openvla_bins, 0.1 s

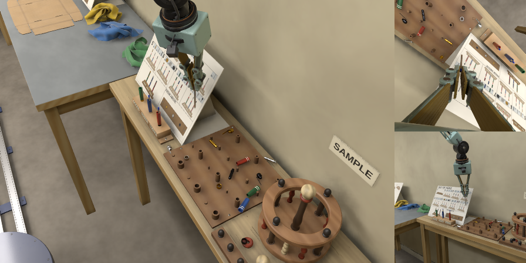R -5 -147 1051, 16 53 84, -88 -31 36, 4. Camera 869, 0 -71 -71

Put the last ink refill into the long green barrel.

110 119 136 128 116 115 0
